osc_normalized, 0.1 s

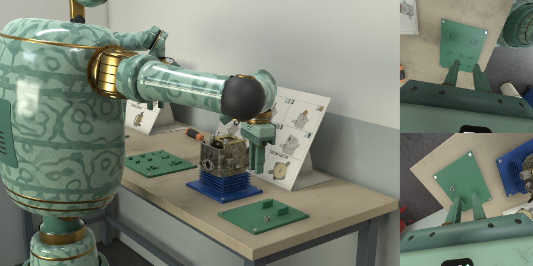R 396 -341 137, 1 1 -100, 28 96 1, 22. L 394 149 212, 0 1 -100, -100 0 0, 30. Base. Camera -551 -1404 606, 57 78 -26, 81 -58 1

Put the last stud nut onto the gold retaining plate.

[-0.013, -0.092, -0.114, 0.002, -0.003, 0.159, 0.60, 0.000, 0.000, 0.000, 0.000, 0.000, 0.000, 0.45, 0.000, 0.000, 0.000]
